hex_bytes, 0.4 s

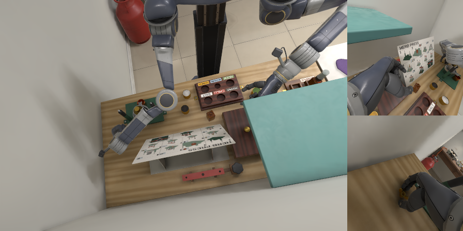R -450 984 217, 0 100 0, -56 0 83, 35, tips 14 22 125, 24 72 125, 6 72 125, -10 41 66, -22 39 60. L 179 729 310, -69 71 15, 21 0 98, 29, tips 16 -16 125, 15 -77 126, 6 -44 74, -10 -40 66, -21 -39 59. Base. Camera 999, -15 94 31, 99 16 0

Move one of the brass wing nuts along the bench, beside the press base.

800800800800800800BCB8078487FD7FE7BD7FF8007CA7FF800800800800800800800800800800800800B1E800800800800800800800800800800800800800800800800800800
